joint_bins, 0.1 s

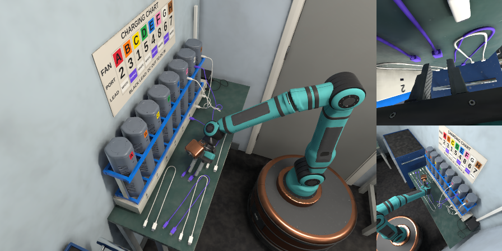R joints -26 4 121 70 48 -108, 582 422 816, 6 81 -59, -100 7 0, 26. Camera 308 947 1833, 33 -57 -75, -87 -50 0

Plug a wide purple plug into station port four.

127 129 128 130 127 126 60
